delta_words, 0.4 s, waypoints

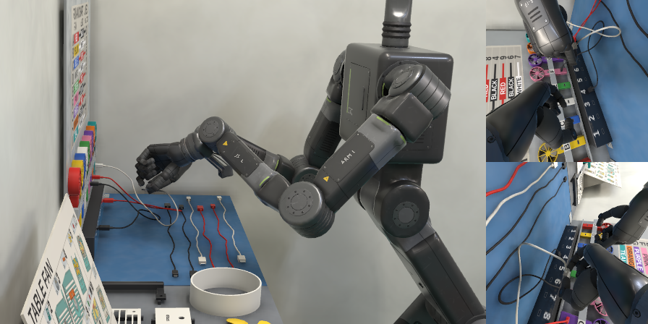R -215 506 1759, -77 64 6, -9 0 -100, 5, tips 17 33 106, 18 61 108, 6 46 62, -10 43 55, -22 42 50. L -212 457 1606, -63 65 -42, 55 0 -83, 12, tips 17 -28 106, 17 -66 108, 7 -43 74, -10 -40 66, -22 -39 60. Base. Camera 601, 1 23 97, 100 -6 0

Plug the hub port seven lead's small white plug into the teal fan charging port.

R left 24 down 3 away 26 ccw 10 close 5t502511494i502489494m500500500r500500501l500500500 L right 6 away 22 cw 5 open 1t500500500i500500500m499500500r500500500l500500500 B500500500
